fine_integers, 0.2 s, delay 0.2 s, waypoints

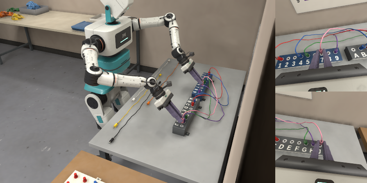R 655 -311 96, 71 0 -71, 0 -100 0, 15. L 654 141 96, 71 0 -71, 0 -100 0, 15. Base. Camera 934 -1354 923, -39 76 -52, 90 44 -2
65543,-31101,9557,28993,-36,12006,1457,65436,14144,9622,28979,10,12016,1457,0,0,0

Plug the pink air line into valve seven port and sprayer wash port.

65436,-31108,8950,28989,-42,12006,0,65529,14236,9114,28979,12,12023,0,68,0,0
